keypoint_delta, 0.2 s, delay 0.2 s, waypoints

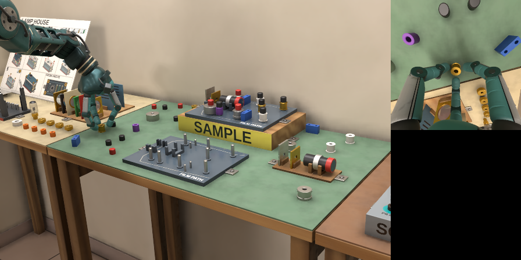R -298 453 1331, 0 100 0, -100 0 -4, 32, tips 0 -23 152, 22 12 152, -21 12 153. Base. Camera 480, -2 35 94, 100 6 0

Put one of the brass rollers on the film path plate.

R500511500486501500514501501t500508500i495497500m508495500
